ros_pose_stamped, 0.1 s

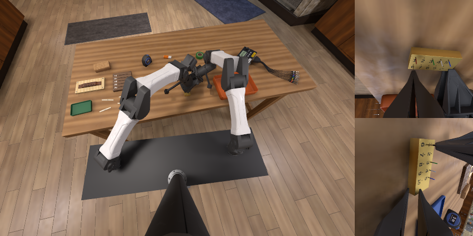R 515 -149 17, -3 78 -63, 3 63 78, 15. L 444 -126 40, 13 -49 -86, 96 26 -1, 0. Camera 10 -7 681, 38 -4 -93, -12 -99 0
right_pose: {position: {x: 0.5150, y: -0.1486, z: 0.0165}, orientation: {x: -0.006, y: -0.902, z: -0.431, w: 0.019}}
right_gripper: {position: 0.0151}
left_pose: {position: {x: 0.4440, y: -0.1260, z: 0.0404}, orientation: {x: 0.585, y: 0.768, z: -0.161, w: 0.206}}
left_gripper: {position: 0.0000}

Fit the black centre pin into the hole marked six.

right_pose: {position: {x: 0.5150, y: -0.1489, z: 0.0166}, orientation: {x: -0.005, y: -0.902, z: -0.431, w: 0.018}}
right_gripper: {position: 0.0140}
left_pose: {position: {x: 0.4442, y: -0.1258, z: 0.0383}, orientation: {x: 0.585, y: 0.768, z: -0.160, w: 0.205}}
